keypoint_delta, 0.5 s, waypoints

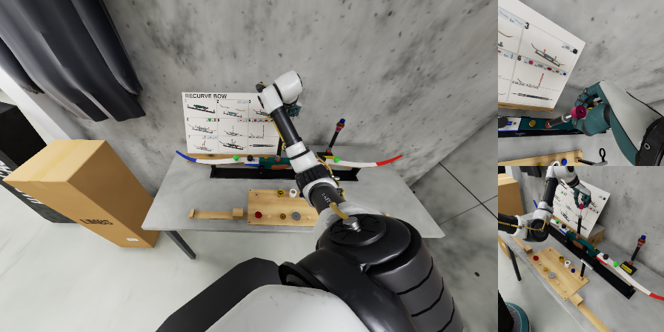R 153 405 638, 0 100 1, 42 -1 91, 21, tips 15 29 124, 24 64 126, 6 65 125, -10 43 56, -22 41 51. Base. Head -34 47. Camera 756, 0 73 68, 100 0 0

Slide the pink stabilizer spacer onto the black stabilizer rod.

R500523499506500514494500487t503527490i497484495m499486495r500500500l500500500 B500500500
